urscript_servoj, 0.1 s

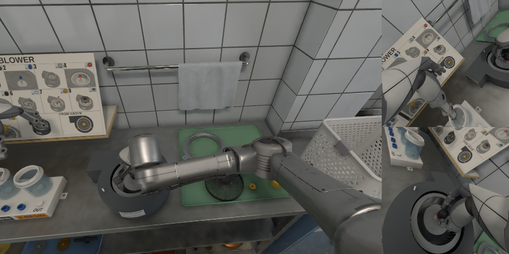R joints 58 16 -77 111 27 -78 64, 506 164 103, 0 0 -100, 77 64 -1, 27, tips 15 29 134, 26 72 136, 7 71 136, -11 46 60. L joints 32 106 -40 129 82 -39 26, 532 440 278, 1 0 -100, -94 34 -1, 104, tips 9 10 133, 25 -112 135, 6 -113 135, -11 -113 131. Torso joints 749. Base. Camera 137 -4 662, 72 -7 -69, -9 -100 0
servoj([1.0184, 0.2777, -1.3403, 1.9297, 0.4631, -1.3634, 1.1169]) # right
rq_move(190) # right
set_thumb([0.015, 0.029, 0.134]) # right
set_index([0.026, 0.072, 0.136]) # right
set_middle([0.007, 0.071, 0.136]) # right
set_ring([-0.011, 0.046, 0.060]) # right
servoj([0.5651, 1.8587, -0.7036, 2.2430, 1.4301, -0.6721, 0.4551]) # left
rq_move(0) # left
set_thumb([0.009, 0.010, 0.133]) # left
set_index([0.025, -0.112, 0.135]) # left
set_middle([0.006, -0.113, 0.135]) # left
set_ring([-0.011, -0.113, 0.131]) # left
set_torso([0.749])
set_base([0.000, 0.000, 0.0000])

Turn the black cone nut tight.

servoj([1.1212, 0.3773, -1.3715, 1.9072, 0.7577, -1.0288, 0.6745]) # right
rq_move(169) # right
set_thumb([0.014, 0.025, 0.134]) # right
set_index([0.026, 0.077, 0.136]) # right
set_middle([0.007, 0.077, 0.135]) # right
set_ring([-0.011, 0.045, 0.064]) # right
servoj([0.5647, 1.8586, -0.7040, 2.2420, 1.4310, -0.6714, 0.4537]) # left
set_base([0.000, 0.000, 0.0005])
